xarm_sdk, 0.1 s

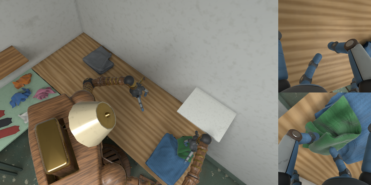R 758 -243 916, -7 8 -99, -59 80 11, 45, tips 0 -33 179, 144 0 159, 0 32 179, -145 0 159. L 572 317 1027, 39 -16 -91, 84 -34 42, 30, tips 0 25 179, 144 0 160, 0 -25 179, -146 0 158. Base. Camera 114 -361 2520, 26 42 -87, 90 -44 6
right.set_servo_cartesian([757.7, -243.5, 915.7, 173.9, -0.3, -143.5])
right.set_gripper_position(198)
right.move_thumb(0.0, -32.9, 179.2)
right.move_index(144.3, -0.2, 159.2)
right.move_middle(0.1, 32.1, 178.9)
right.move_ring(-145.0, -0.1, 158.5)
left.set_servo_cartesian([571.7, 317.3, 1026.5, 154.9, 0.1, 67.7])
left.set_gripper_position(132)
left.move_thumb(0.0, 25.2, 178.8)
left.move_index(143.7, 0.0, 159.7)
left.move_middle(-0.2, -24.7, 179.1)
left.move_ring(-145.9, -0.1, 157.6)
base.move(0.0, 0.0, 0.0)

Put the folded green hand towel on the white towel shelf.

right.set_servo_cartesian([758.9, -243.1, 904.9, 174.1, -0.2, -143.4])
right.move_thumb(0.0, -32.8, 179.2)
right.move_index(146.0, -0.3, 157.5)
right.move_middle(0.1, 32.5, 179.0)
right.move_ring(-145.9, -0.1, 158.0)
left.set_gripper_position(133)
left.move_thumb(0.0, 25.7, 178.9)
left.move_index(146.5, 0.0, 157.0)
left.move_middle(0.1, -25.2, 178.7)
left.move_ring(-146.1, -0.1, 157.8)
base.move(0.1, 0.0, 0.0)
